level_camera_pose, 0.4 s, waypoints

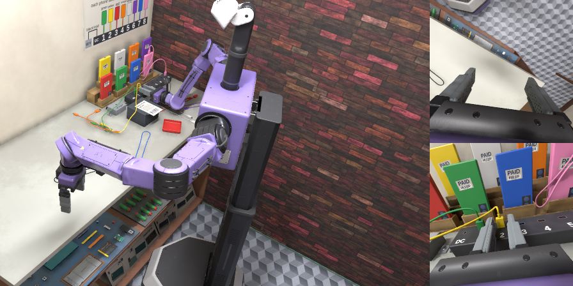R -167 1161 1943, -87 7 48, 48 0 88, 25. L -272 1016 965, 0 100 0, -16 0 -99, 94. Base. Camera 1215, 11 59 80, 98 -18 0
R458790736413507548548500588025 L432754491500600500484500401094 B500500500

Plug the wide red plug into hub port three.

R489781736414530541532467589025
